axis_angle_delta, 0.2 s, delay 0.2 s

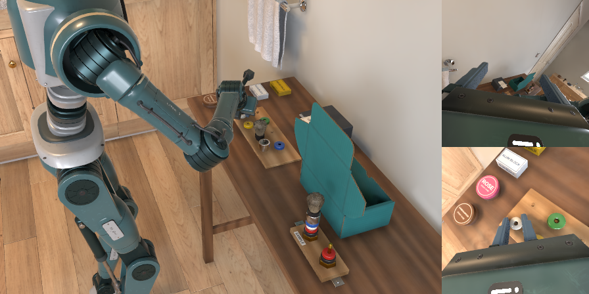R 492 18 25, 40 51 -76, 77 -64 -3, 25. L 388 209 520, 65 -76 -7, -73 -64 23, 110. Base. Camera -71 -1198 962, 29 72 -63, 93 -38 -1

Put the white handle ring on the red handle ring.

right position: -0.8 -1.6 2.5; rotation: -0.82 -0.54 -0.20 0.1; gripper: 0.0
base: 0.0 0.0 0.0
